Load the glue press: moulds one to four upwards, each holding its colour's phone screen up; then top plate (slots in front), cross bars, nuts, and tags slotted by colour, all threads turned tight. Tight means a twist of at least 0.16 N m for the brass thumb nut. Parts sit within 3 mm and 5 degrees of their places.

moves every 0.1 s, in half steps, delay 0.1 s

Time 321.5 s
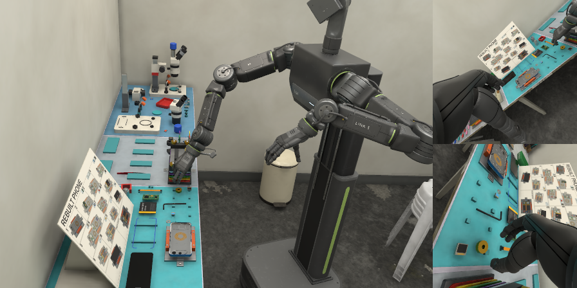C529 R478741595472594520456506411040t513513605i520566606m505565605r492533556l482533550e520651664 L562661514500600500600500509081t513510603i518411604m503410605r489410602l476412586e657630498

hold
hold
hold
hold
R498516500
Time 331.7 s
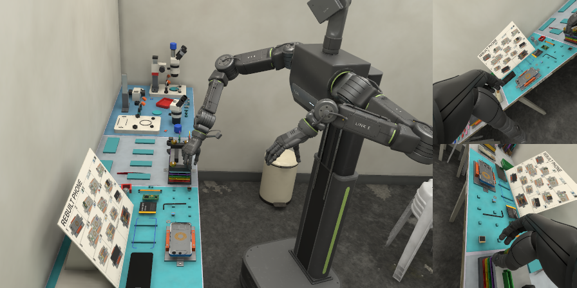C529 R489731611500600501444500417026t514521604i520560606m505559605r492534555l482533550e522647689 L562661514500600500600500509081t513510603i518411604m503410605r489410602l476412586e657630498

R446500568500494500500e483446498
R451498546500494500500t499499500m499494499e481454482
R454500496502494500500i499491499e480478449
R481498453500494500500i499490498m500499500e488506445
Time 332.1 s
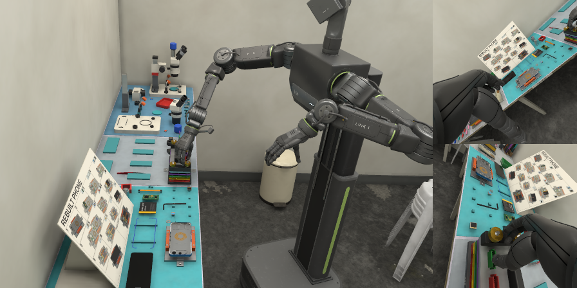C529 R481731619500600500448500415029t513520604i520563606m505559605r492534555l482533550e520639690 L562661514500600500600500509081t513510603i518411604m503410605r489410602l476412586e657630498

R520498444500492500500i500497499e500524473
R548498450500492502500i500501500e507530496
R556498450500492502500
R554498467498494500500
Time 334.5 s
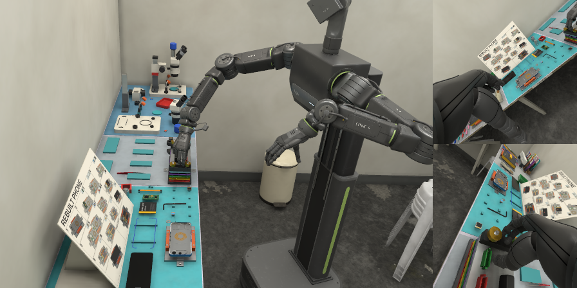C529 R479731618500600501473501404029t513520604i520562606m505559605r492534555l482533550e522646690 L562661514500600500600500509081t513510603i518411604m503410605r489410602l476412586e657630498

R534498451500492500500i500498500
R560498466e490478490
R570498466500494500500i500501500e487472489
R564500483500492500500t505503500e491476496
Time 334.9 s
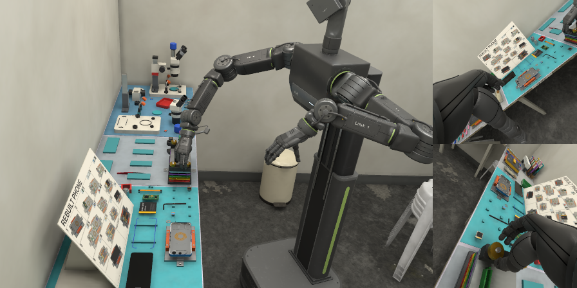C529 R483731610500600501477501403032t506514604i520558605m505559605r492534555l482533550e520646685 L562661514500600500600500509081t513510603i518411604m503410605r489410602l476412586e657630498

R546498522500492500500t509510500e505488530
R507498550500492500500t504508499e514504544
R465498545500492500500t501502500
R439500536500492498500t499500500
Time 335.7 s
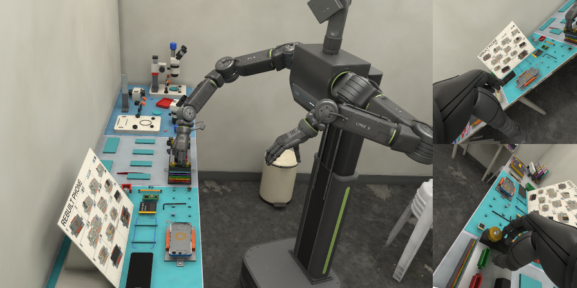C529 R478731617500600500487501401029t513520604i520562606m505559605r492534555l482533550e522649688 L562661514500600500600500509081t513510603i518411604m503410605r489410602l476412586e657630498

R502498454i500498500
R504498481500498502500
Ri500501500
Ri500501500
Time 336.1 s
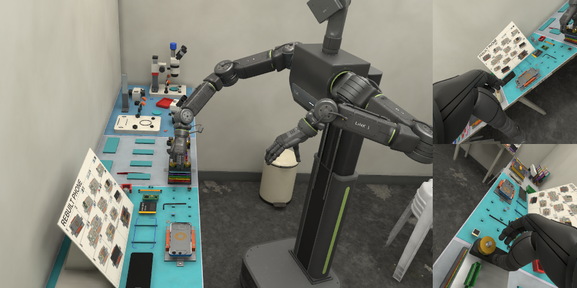C529 R478731610500600500489500401026t513520604i520558605m505559605r492534555l482533550e521651681 L562661514500600500600500509081t513510603i518411604m503410605r489410602l476412586e657630498

hold
R515500503
R541500501e499484521
R564498494e495476524
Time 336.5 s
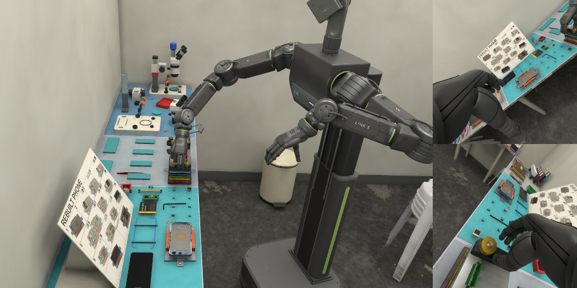C529 R479732610500600500489500401027t513520604i520559605m505559605r492534555l482533550e521651682 L562661515500600500600500509081t513510603i518411604m503410605r489410602l476412586e657630498

R573498479e492472510
R565498489e494478512
R542498523t509510500e506486534
R505498548e511500541
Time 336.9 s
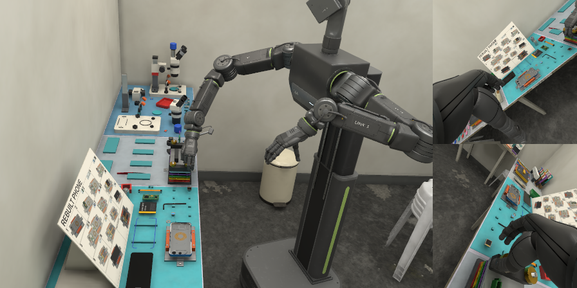C529 R490732609500600500489500401030t512516605i520559605m505559605r492534555l482533550e520646685 L562660515500600500600500509081t513510603i518411604m503410605r489410602l476412586e657630498

R464500541t501502500e512518518
R435500531t499500500e506522492
R424500536m500499500
R439500520m499494499
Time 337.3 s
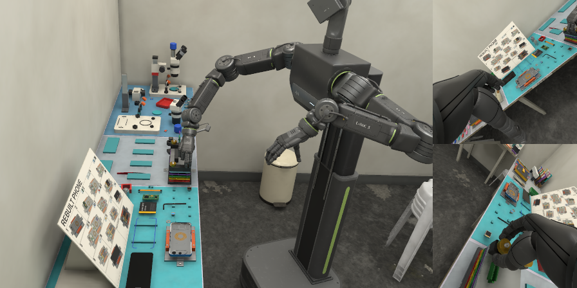C529 R484731615500600500490500401031t514520604i521563606m506564606r492534555l482533550e522648688 L562660514500600500600500509081t513510603i518411604m503410605r489410602l476412586e657630498

R466500477i498492499
R505500450i499490499m500499500
R542498458i500497500
R564498473i500500501m500501500
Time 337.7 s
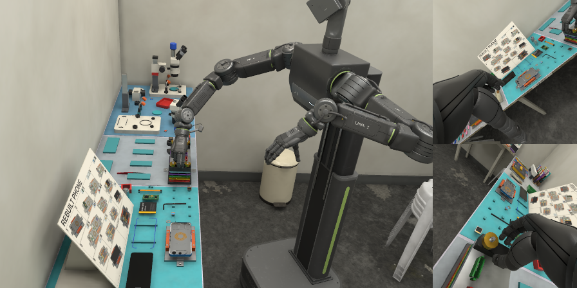C529 R479732612500600500489500401026t513520604i520558605m505558605r492534555l482533550e521650683 L562661515500600500600500509081t513510603i518411604m503410605r489410602l476412586e657630498

R572498473i500501500e491474506
R565498487i500501500e494476510
R543498525t508511500e503482532
R503498551e511498541
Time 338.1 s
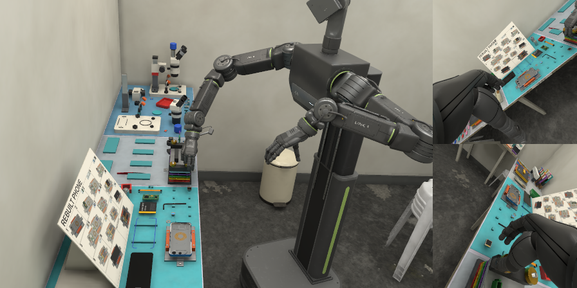C529 R490732609500600500489500401030t512517605i520559605m505559605r492534555l482533550e520646685 L562660515500600500600500509081t513510603i518411604m503410605r489410602l476412586e657630498

R463500543t500502500e510514518
R435500531
R426500535t499499500
R439500520500502500500m499494499
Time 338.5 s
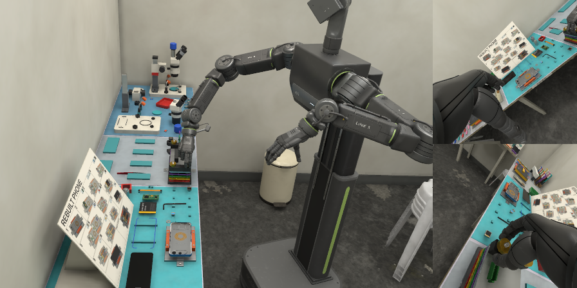C529 R484732615500600500490500401031t513521605i521563606m506564606r492534555l482533550e522647688 L562661514500600500600500509081t513510603i518411604m503410605r489410602l476412586e657630498

R466500477i498491499m500496499
R505500450i498490499m500499500
R542498458i500497500
R564498473i500501500e494478508
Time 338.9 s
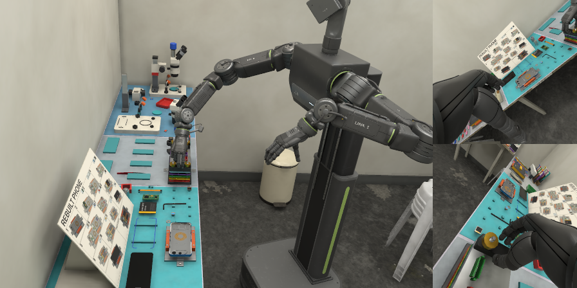C529 R478732613501600500489500401026t513520605i520558605m505558605r492534555l482533550e521650683 L562661515500600500600500509081t513510603i518411604m503410605r489410602l476412586e657630498

R572498473e491472504
R565498487e494474508
R543498525t508510500e503484532
R503498549t504507499e511498541
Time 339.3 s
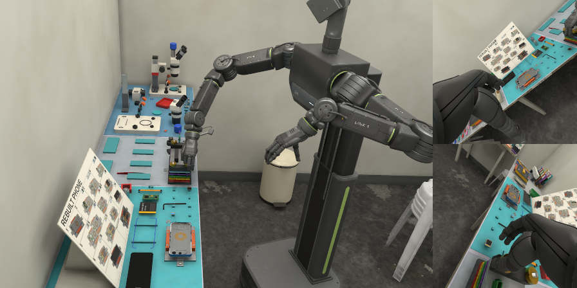C529 R490732609500600500489500401030t512517605i520559605m505559605r492534555l482533550e520646684 L562660515500600500600500509081t513510603i518411604m503410605r489410602l476412586e657630498

R462500541t501502500e513518520
R435500531t499500500e509526496
R426500537e506526488
R441500520
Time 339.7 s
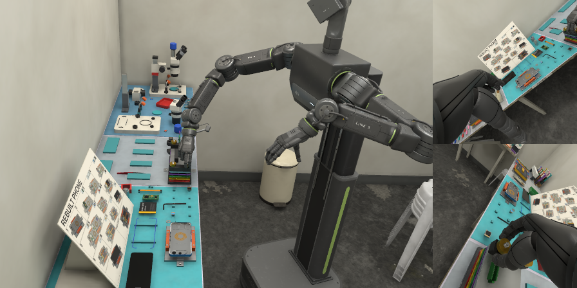C529 R484732615500600500489500401031t513520605i521563606m506564606r492534555l482533550e522647688 L562661514500600500600500509081t513510603i518411604m503410605r489410602l476412586e657630498

R464500477i498491499m500496499
R503500450i499490499m500499500
R542498458i500497500
R553496488i500501500
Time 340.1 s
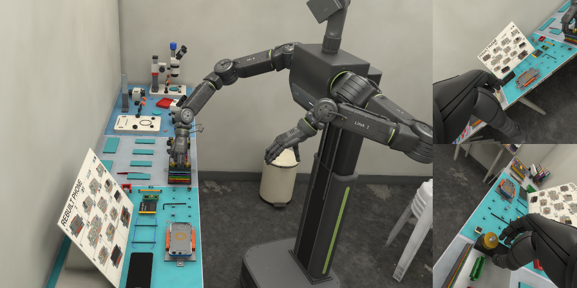C529 R478732613501600500489500401026t513520605i520559605m505559605r492534555l482533550e521650683 L562661515500600500600500509081t513510603i518411604m503410605r489410602l476412586e657630498

R538496512i500501500
R520498518t504503500i500501500
R507498513t505504500
hold
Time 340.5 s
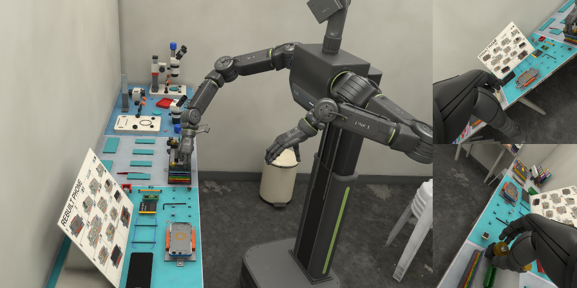C529 R485732613500600500489500401028t512519605i520559605m505559606r492534555l482533550e521648686 L562660515500600500600500509081t513510603i518411604m503410605r489410602l476412586e657630498

Rt500501500
hold
Rt499500500
Rt500506500i500495500m500494500
hold
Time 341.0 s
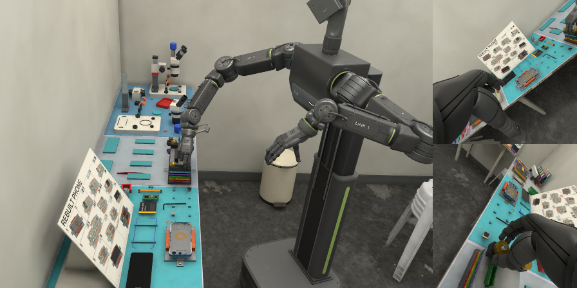C529 R485732613500600500489500401027t513520605i520559605m505559606r492534555l482533550e521648687 L562661514500600500600500509081t513510603i518411604m503410605r489410602l476412586e657630498

Rt500506500i500495500m500497500
Rt500500499i500496500m500500499
R502500502t501513496i499495498m500493497r500500499l500500499
Rt502523492i498491497m500488495r500500497l500500498
Rl501500498
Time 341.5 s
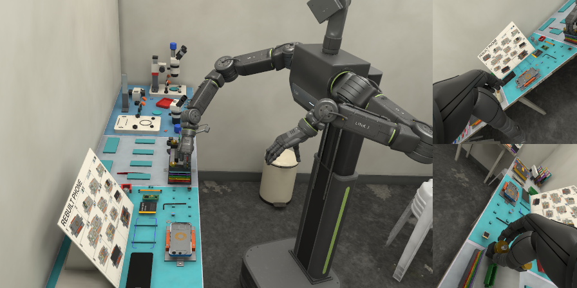C529 R485732613500600500489500401021t513522605i520554606m505556606r492534555l482533550e521648687 L562661514500600500600500509081t513510603i518411604m503410605r489410602l476412586e657630498

Rl501500498
Ri499491497m499488496r500500498l501500498
Rr500500498l500500498
Rr500500498l500500498
hold
R500498502498508500500r500500498l500500498e495490497
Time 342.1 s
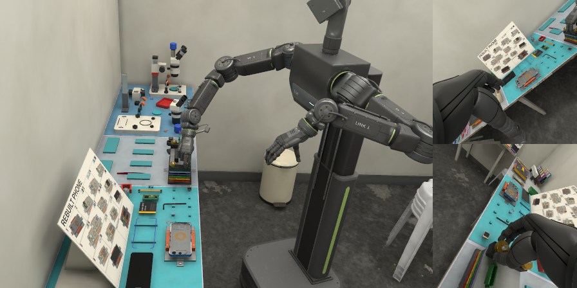C529 R485732613500600500489500401019t513524605i520554605m505556606r492534551l482533546e521648687 L562661514500600500600500509081t513510603i518411604m503410605r489410602l476412586e657630498

R500500502498520500500
R502500502500532500500
R500500502500538500500t502522492m500488495r499501498l500501499
R500500502500540500500t503525491i498490497m499486494e481452478
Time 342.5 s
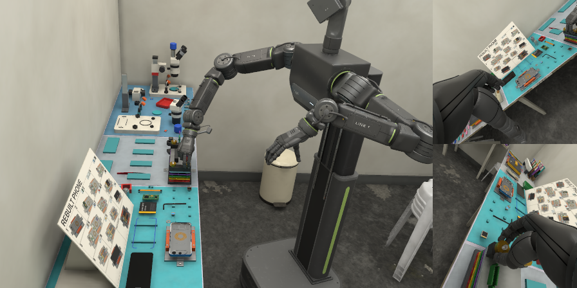C529 R485732613500600500476500403019t511524604i520553605m505556606r492534549l482533544e520645687 L562660515500600500600500509081t513510603i518411604m503410605r489410602l476412586e657630498

R502500502500538500500t505527489i498489496m499484493l500501499
R502500500500538498500t506528488r500501499l500501499
R500500502500540500500t508529488m499483492
R498498502498542500500r500501499
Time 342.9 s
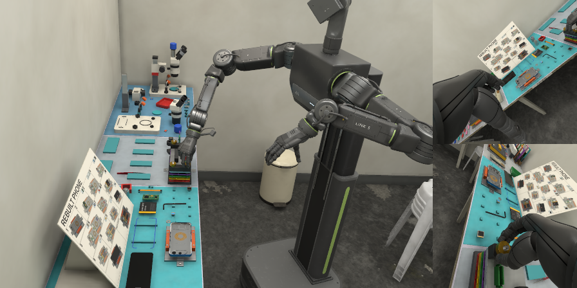C529 R485732612500600500455500411018t508524604i520552604m506557606r491535547l482535543e519640685 L562661514500600500600500509081t513510603i518411604m503410605r489410602l476412586e657630498

R497498503500542502500
R497498503500538500500t512529488
R497498503500528500500
R497498503498520500500
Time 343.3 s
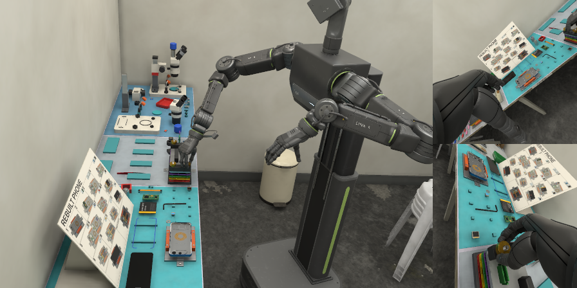C529 R485732612500600500437500422018t507524604i520552604m506557606r491536547l482535543e523649690 L562661514500600500600500509081t513510603i518411604m503410605r489410602l476412586e657630498

R497498505500516500500
R497500505500516500500t514529488m498482492
R497498505500516502500
R497498505500516500500
